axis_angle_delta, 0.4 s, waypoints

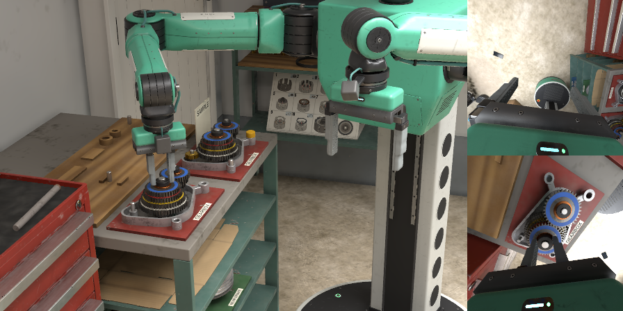R 594 -299 96, 0 -1 -100, -81 59 -1, 31. L 676 236 307, 0 0 -100, 0 -100 0, 110. Base. Camera 1765 771 836, -74 -55 -40, -58 81 -3

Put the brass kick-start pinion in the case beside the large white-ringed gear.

right position: -0.1 0.0 0.0; rotation: -0.22 0.95 0.22 0.1; gripper: 3.8
left position: -0.1 0.0 0.0; rotation: -0.42 -0.91 0.04 0.1
base: 0.0 0.0 0.0
